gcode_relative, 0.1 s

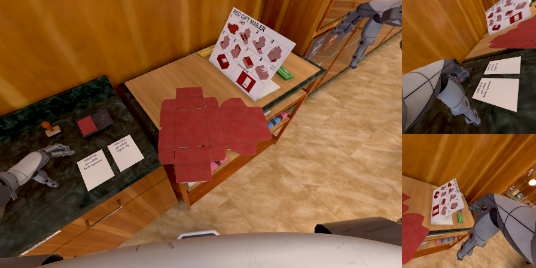R 562 -446 428, 21 -2 -98, 97 -8 21, 104, tips 9 -10 133, 25 112 135, 6 113 135, -11 113 131. L 434 456 101, 25 -15 -96, -93 25 -28, 104, tips 9 10 133, 24 -111 135, 7 -112 135, -11 -113 131. Base. Head -6 56. Camera 123 -7 712, 55 -5 -83, -10 -100 0

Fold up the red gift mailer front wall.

T2 G91 G1 X20.7 Y-36.4 Z-5.9 A-1.5 B-1.0 C-6.8 S103.3
